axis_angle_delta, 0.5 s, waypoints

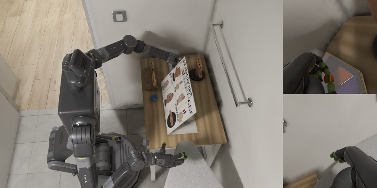R 447 -284 294, 56 64 -52, 78 -62 8, 96, tips 15 -12 123, 21 106 124, 4 106 125, -13 107 122, -28 104 102. L 599 489 22, -1 3 -100, -47 -88 -2, 6, tips 18 -31 106, 18 -60 107, 6 -45 63, -11 -43 56, -22 -42 51. Base. Camera 290 -790 1525, 2 57 -82, 99 -9 -5

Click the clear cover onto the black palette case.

right position: 0.1 0.1 0.0; rotation: -1.00 0.03 0.03 0.1
left position: 0.0 0.1 0.0; rotation: -0.45 0.89 -0.11 0.4; gripper: 0.0; thumb: 0.1 -0.9 -0.4; index: 0.2 1.2 -0.5; middle: 0.0 0.0 0.0; ring: 0.0 0.0 0.0; little: 0.1 0.0 0.0
base: 0.0 0.0 0.0
